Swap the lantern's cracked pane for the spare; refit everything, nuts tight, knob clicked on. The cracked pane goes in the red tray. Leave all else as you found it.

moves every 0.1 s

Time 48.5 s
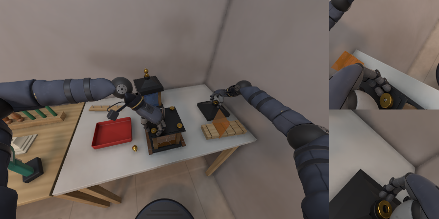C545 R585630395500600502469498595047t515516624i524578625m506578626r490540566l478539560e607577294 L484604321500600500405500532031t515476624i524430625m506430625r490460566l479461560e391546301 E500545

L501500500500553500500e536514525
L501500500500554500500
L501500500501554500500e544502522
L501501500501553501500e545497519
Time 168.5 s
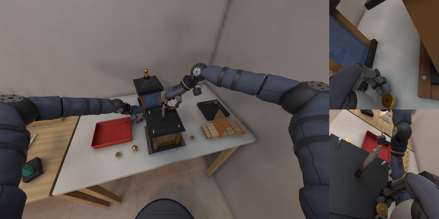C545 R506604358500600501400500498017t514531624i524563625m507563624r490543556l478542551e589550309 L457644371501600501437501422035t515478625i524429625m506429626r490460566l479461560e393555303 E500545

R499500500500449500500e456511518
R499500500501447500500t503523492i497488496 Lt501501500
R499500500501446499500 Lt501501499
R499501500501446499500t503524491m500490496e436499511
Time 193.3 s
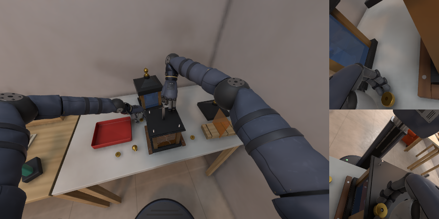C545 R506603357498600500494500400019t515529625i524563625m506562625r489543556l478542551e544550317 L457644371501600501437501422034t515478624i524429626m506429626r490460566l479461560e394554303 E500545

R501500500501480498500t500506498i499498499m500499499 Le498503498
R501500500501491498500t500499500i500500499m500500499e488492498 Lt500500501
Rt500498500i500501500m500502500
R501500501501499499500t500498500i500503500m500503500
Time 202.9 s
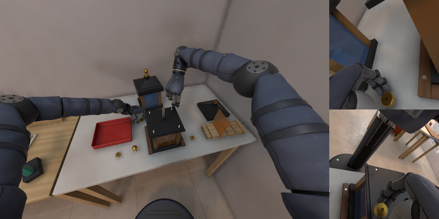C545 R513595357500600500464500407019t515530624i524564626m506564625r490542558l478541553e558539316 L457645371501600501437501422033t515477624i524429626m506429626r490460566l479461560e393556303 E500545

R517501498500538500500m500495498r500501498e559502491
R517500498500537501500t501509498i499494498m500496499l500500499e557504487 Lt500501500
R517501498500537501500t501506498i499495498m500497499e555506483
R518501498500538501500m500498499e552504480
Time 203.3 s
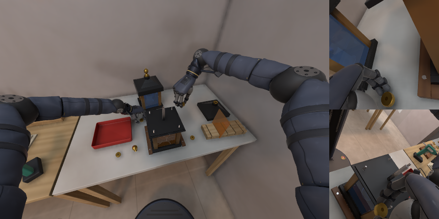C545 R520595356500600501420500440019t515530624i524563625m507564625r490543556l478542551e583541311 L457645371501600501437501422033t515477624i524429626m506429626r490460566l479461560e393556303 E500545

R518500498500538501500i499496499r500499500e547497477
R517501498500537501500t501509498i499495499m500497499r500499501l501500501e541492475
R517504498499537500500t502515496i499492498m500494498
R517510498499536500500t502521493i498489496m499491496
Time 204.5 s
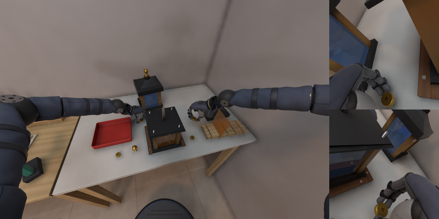C545 R540625354500600500430500572018t515530624i524563625m506563625r490543556l478541551e611540291 L457645371501600501437502422034t515478624i524429626m506429626r490460566l479461560e393556303 E500545

R509540500500522500500e509542498
R509535501501520500500
R508527501501516500500
R504514501
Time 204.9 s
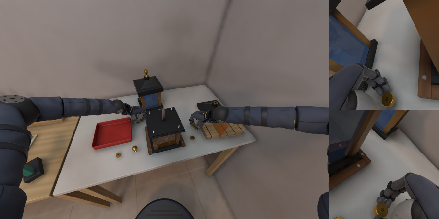C545 R543641354499600500453500588018t515530624i524563625m507564624r490543556l478541551e613556291 L457646371501600501437501422034t515478625i524429626m506429626r490460566l479461560e393556303 E500545

R501503501t500510497i499494498m499496499
Rt500508498m500497499
hold
R500502500t501510498m500496499 Lt500500499
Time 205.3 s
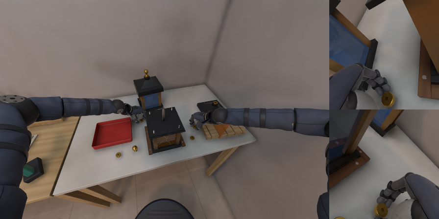C545 R543641354499600500454499589019t515530624i524563625m507564625r490543556l478541551e614557291 L457646371501600501437501422034t515478625i524429626m506429626r490460566l479461560e393556303 E500545

R500506500
R500509500t501511497
R500510500t501510498
R500508500t501505498i499497499m500498499
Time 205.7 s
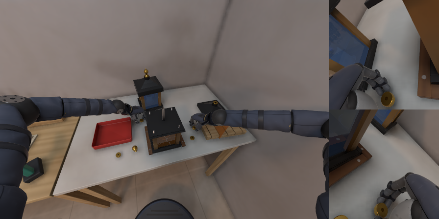C545 R543645354500600500454499589019t515530624i524563625m506564625r490543556l478541551e613559291 L457646371501600501437501422034t515478624i524429626m506429626r490460566l479461560e393556303 E500545

R500505500t500501500i500499500m500499500
R500501501499501500500t500499500i500501500m500501500
Rt500498500i500503500m500503500
R501501500500500500500t500496500i500504500m500504500
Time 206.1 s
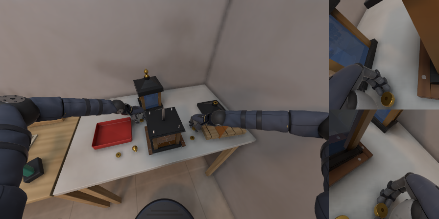C545 R543646354500600500455500589022t515528624i524565625m506565625r490543556l478541551e613559292 L457646371501600501437502422034t515478624i524429626m506429626r490460566l479461560e393556303 E500545

Rt500493500i500506500m500507500r500499502l500499501
Rt500493500m500505500r500497503l500499503
Rt500493500i500503500r500498506
Rr500499504l501499505
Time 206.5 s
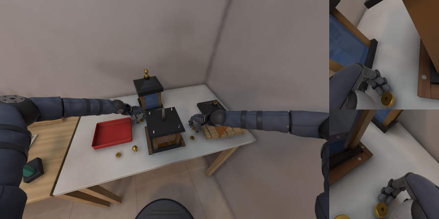C545 R544646354499600500455500589034t515522624i524571625m506571625r490540559l478540553e613559291 L457646371501600501437501422034t515478624i524429626m506429626r490460566l479461560e393556303 E500545

Rr500500503
Ri500501500r500500502l500500503
Rr500500502l500500502 Lt500500501
Rt501500500r500500504l501499503
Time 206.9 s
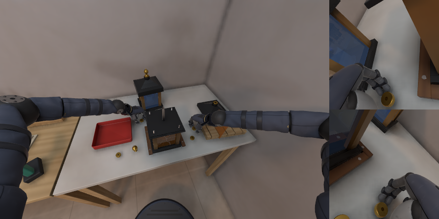C545 R544646354499600500455500589036t515520624i524571625m506571625r490540564l478540558e613559291 L457646371501600501437502422034t515478624i524429626m506429626r490460566l479461560e393556303 E500545

Rt501508499i499496499m500497499r500500502l501499501
Rt501516497i499492498m500493498r500501498l501500498
Rt502522494i499489497m500490497r500500497
Rt499495501i501504501m500503501r500500501l500500501
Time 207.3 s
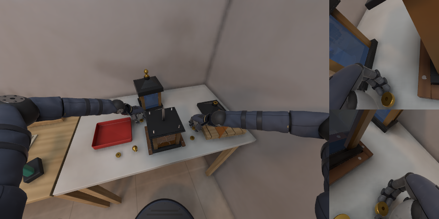C545 R544646354500600500455500589019t516532622i523566624m506566623r490541563l479539557e613560291 L457646371501600501437501422034t515478625i524429626m506429626r490460566l479461560e393556303 E500545

R499500501t499489502i501506501m500506502r500500502l500500502
Rt499488502i500507501m500507502r500500502
Ri500503501m500503501r500500501l500500501 Lt500500499
Rt500496501m500501500
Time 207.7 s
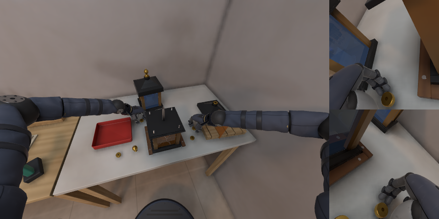C545 R543646355499600500455500589037t515521624i524573626m506572625r490540565l479539559e613560292 L457646371501600501437501422033t515478624i524429626m506429626r490460566l479461560e393556303 E500545

Ri500499500
R500499500i500499500
R500488499m500499500
R500474500t500504500i500496500m500497500
R497463499t501507499i500497500m500498500e504478496 Le500500501
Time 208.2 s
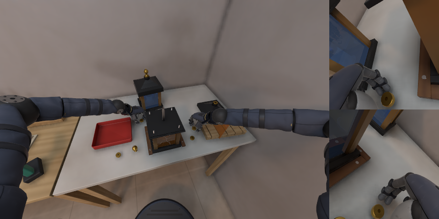C545 R543641354499600500455500589036t515520625i524571626m506571625r490540566l479539560e614557290 L457646371501600501437501422034t515478624i524429626m506429626r490460566l479461560e393556303 E500545

R494458498t502524494i499489497m500491497r500500498l500500498e503476496
R490453497500501500500t500505499i500497499m500498499r500500501l501500500e502476496
R488450497499502500500t501518494i499490497m499490497r500500499l500500499e499475498
R486448496499502500500t499491503i501504502m500502502r500500501l500500501e497475499
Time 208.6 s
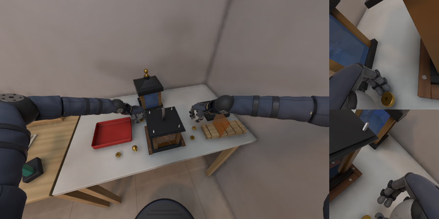C545 R540620353499600500456500590014t516535622i523563624m506565623r490540565l479539559e615546289 L457645371501600501437501422034t515478624i524429626m506429626r490460566l479461560e394555303 E500545

R486448495e497476498
R486448495500501500500e496476498
R486449496500502500500i500502500e494475499 Lt500500501
R485450496500502500500e491475500
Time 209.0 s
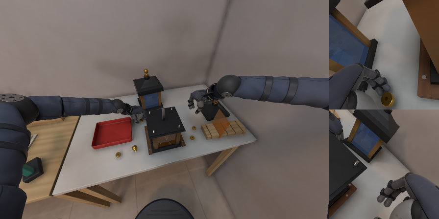C545 R535601352499600500458499591025t515527625i524567626m506567625r490540566l478539559e613535288 L457645371501600501437501422034t515478624i524429626m506429626r490460566l479461560e394555303 E500545

R483453495500502499500
R478459493500503499500
R472467492499504500500
R463480489499504500500 Lt501500500
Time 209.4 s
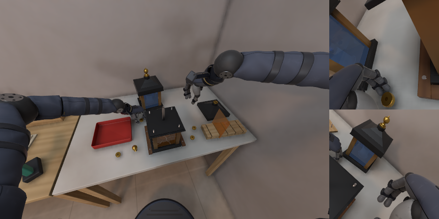C545 R525580349500600500462500593025t515527625i524567625m506567625r490540566l478539560e607526290 L457644371501600501437501422034t515478625i524429626m506429626r490460566l479461560e393555303 E500545

R455491487500505500500e465479519
R450498485500506500500
R450499485500507499500
R456500486500506499500
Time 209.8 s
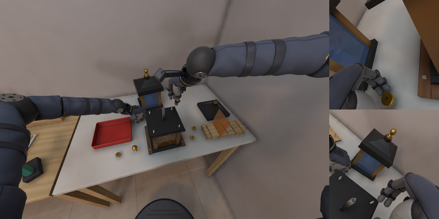C545 R505578342500600500470500596025t515527625i524567625m506567625r490540566l478539560e590518299 L457645371501600501437501422033t515478625i524429626m506429626r490460566l479461560e394555303 E500545

R466500489500504500500
R481501494e480493505
R494501498500501500500e492496501 Lt500500499
R500500500e499499500
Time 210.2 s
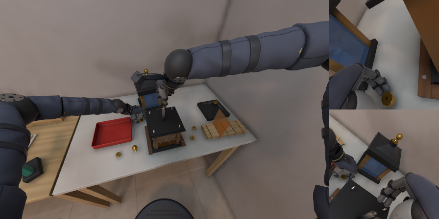C545 R495578339501600500474500597025t515527625i524567625m506567625r490540566l478539560e581515302 L457645371501600501437501422033t515477625i524429626m506429626r490460566l479461560e394555303 E500545

hold
R500501501
R500508501500500501500
R501517501
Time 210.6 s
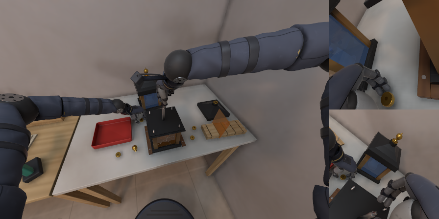C545 R495579340500600500475500597025t515527625i524567625m506567625r490540566l478539560e581516302 L457645371501600501437502422033t515477624i524429626m506429626r490460566l479461560e394555303 E500545

R501521501 Lt500501501
R500521500
R500520500
R500518500e498506504
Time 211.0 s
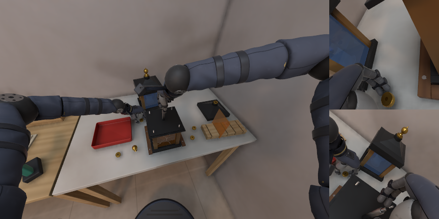C545 R495588340500600500474500597025t515527625i524567625m506567625r490540566l478539560e580520305 L457645371501600501437502422033t515478624i524429626m506429626r490460566l479461560e393555303 E500545

R500512500
hold
hold
Rt500505500i500497500m500497500
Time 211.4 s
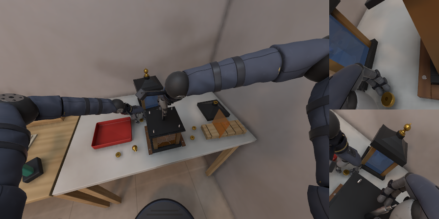C545 R495591340500600500474500597025t515527625i524567625m506567625r490540566l478539560e580521305 L457645371501600501437501422033t515478625i524429626m506429626r490460566l479461560e394555303 E500545

Rt500507500i500495500m500495500
Rm500495500 Lt499501500
Rt500506500i500495500m500495500
Rt500505500i500495500m500495500
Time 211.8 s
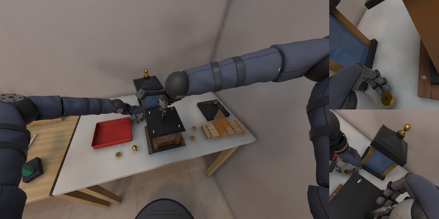C545 R495591340500600500474500597014t515533625i524562625m506561625r490540566l478539560e580521305 L457645371501600501437501422033t515477624i524429626m506429626r490460566l479461560e394555303 E500545

Rt500501499i500495500m500495500
Ri500495500m500495500
Ri500495500m500495500
Ri500495500m500495500
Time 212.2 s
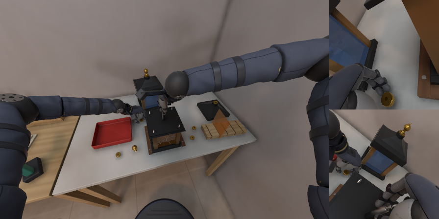C545 R495591340500600500475500597007t515533624i524556626m506555626r490540566l478539560e580521305 L457645371501600501437501422033t515477624i524429626m506429626r490460566l479461560e394555303 E500545

Ri500496500m500497500
Rt500505499i499498499m500499499
Rt501510497i499497498m500498498r500500497l501500498
Rt501512497m500497498
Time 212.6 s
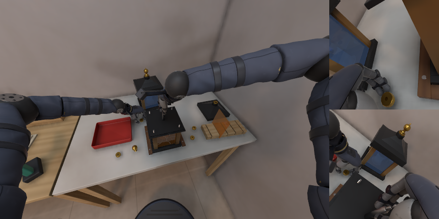C545 R495591340500600500475500597005t515534624i524554626m506554625r490540565l479539559e580521305 L457645371501600501437501422033t515477624i524429626m506429626r490460566l479461560e394555303 E500545

Ri499496498m499496498r500500497l501501497
Ri498495498m499495498r500500497l501500497
Ri498494498
Rm500496498r500500497l500500498
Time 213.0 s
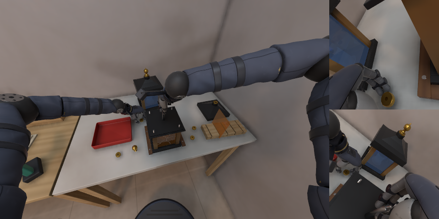C545 R495591340500600500474500597003t515535624i523555625m506553625r490540561l480539555e580521305 L457645371501600501437501422033t515478624i524429626m506429626r490460566l479461560e394555303 E500545

R500499500
R500494500r500500497l500500498 Lt499502500
R500488500
R500482500r500501498l500501498
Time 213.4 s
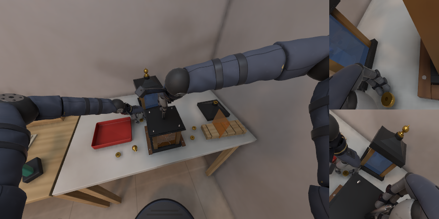C545 R495588340500600500474500597003t515535624i523555625m506553625r491540558l479539553e580520305 L457645371501600501437501422034t515478624i524429626m506429626r490460566l479461560e393555303 E500545

R500479500
R500477500
R500478500r499501499l500501499
R500486500 Lt500501500
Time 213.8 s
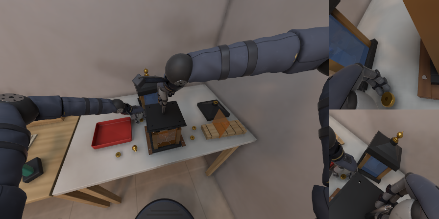C545 R495580340500600500475500597003t515535624i523555625m506553625r490541557l479541552e581517303 L457645371501600501437501422034t515478624i524429626m506429626r490460566l479461560e394555303 E500545

hold
Rr500501499l500501499
hold
R501499500
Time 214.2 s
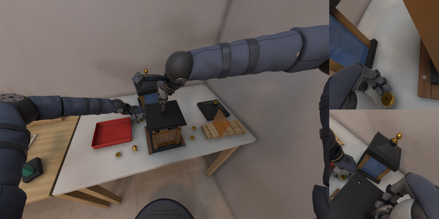C545 R495579340500600500475500597003t515535624i523555625m506553625r490542556l478542551e581516302 L457645371501600501437501422034t515478624i524429626m506429626r490460566l479461560e394555303 E500545

R507496507e506498496
R516493517e513500494 Lt500500501
R527492528e521506494
R535495534e524510494
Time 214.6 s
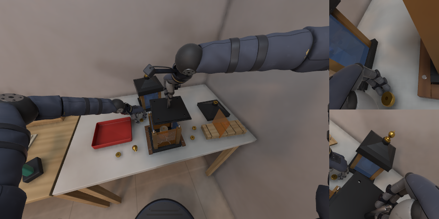C545 R502577347500600500474500597003t515536624i523555626m506553625r490542556l478542551e586517301 L457645371501600501437502422033t515477625i524429626m506429626r490460566l479461560e394555303 E500545

R539498538e524513494 Lt500501500
R539499539e521513494
R538499539e516512496
R537499539e513511497
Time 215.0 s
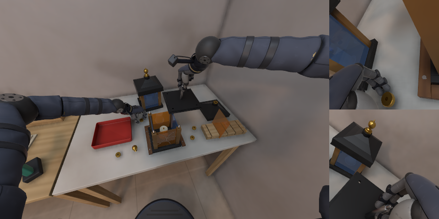C545 R520577365500600500474500597003t515536624i523555626m506553625r490542556l478542551e595523298 L457645371501600501437501422034t515478625i524429626m506429626r490460566l479461560e393555303 E500545

R535502537
R533507533
R528515528501500500500
R522523523 Lt500500499
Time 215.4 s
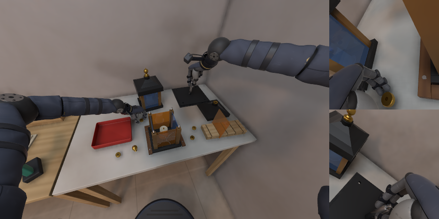C545 R533582378500600500474500597003t515536624i523555626m506553625r490542556l478542551e598529299 L457645371501600501437501422034t515478625i524429626m506429626r490460566l479461560e393555303 E500545

R515533516
R510540511e501517505
R506547506e500517505
R504551503t500510497m500497499r500501500e499520506
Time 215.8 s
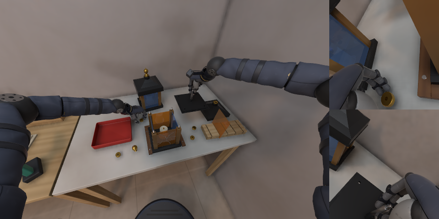C545 R537600383500600500474500597003t515536624i523555626m506553625r490542556l478542551e599536301 L457645371501600501437501422034t515478624i524429626m506429626r490460566l479461560e393555303 E500545

R503554502e498524507
R502553503e496524507 Lt500499501
R501546502
R501537501
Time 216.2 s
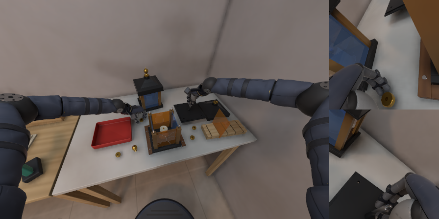C545 R538621384500600500474500597003t515536624i524555626m506553625r490543556l478542551e597546304 L457644371501600501437501422034t515478625i524429626m506429626r490460566l479461560e393555303 E500545

R500521500
R500508499
hold
hold
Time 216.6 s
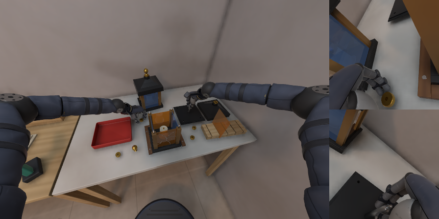C545 R538625384500600500474500597003t514536624i524555626m506553625r490543556l478542551e597550305 L457644371501600501437501422034t515478625i524429626m506429626r490460566l479461560e393555303 E500545

R500498500
R500499500
R500502500500499500500
R500507499501499500500
